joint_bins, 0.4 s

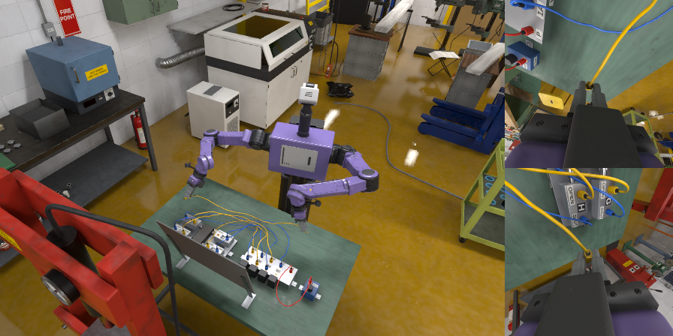R joints 150 102 39 120 -91 -107 -27, 466 -515 1031, 40 -37 -84, 88 -9 46, 15. L joints 108 27 75 101 -48 -117 26, 487 106 1011, 10 29 -95, -99 -7 -13, 15. Torso joints 765. Base. Camera 1549 125 2244, -74 -20 -64, -28 96 2

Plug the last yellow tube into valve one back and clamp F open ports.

131 89 124 121 162 147 196 0 114 128 153 94 117 147 104 0 128 128 128 128
